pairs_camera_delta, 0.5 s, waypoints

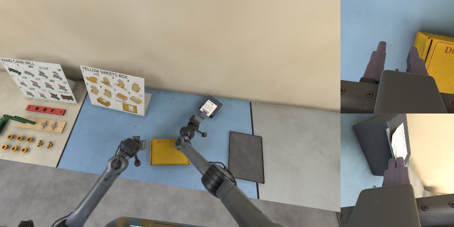R 229 -1 911, 62 -54 57, 22 -58 -79, 0. L -179 175 806, -1 11 99, 100 -2 1, 36. Base. Camera 943, 0 -36 -93

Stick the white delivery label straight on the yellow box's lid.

R: position x=-58 y=+42 z=-87 rotation rx=-0.3 ry=-1.2 rz=-2.3 grip=-1 | L: position x=+0 y=+0 z=+0 rotation rx=+0.1 ry=+0.0 rz=+0.0 | base forward=+0 left=+0 turn_left=+0.0
